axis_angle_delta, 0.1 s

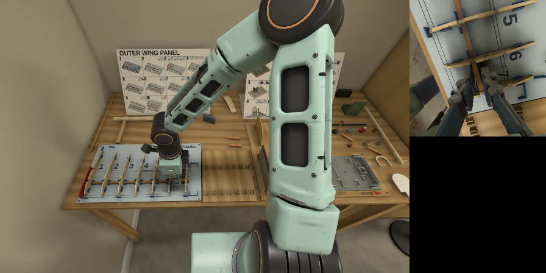R 311 231 892, 0 0 -100, 100 1 0, 15. Base. Head -1 52. Camera -4 134 1536, 62 -1 -78, -1 -100 0

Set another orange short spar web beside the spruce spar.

position: 0.0 0.0 0.2; rotation: 0.69 0.33 -0.64 0.1; gripper: 2.2
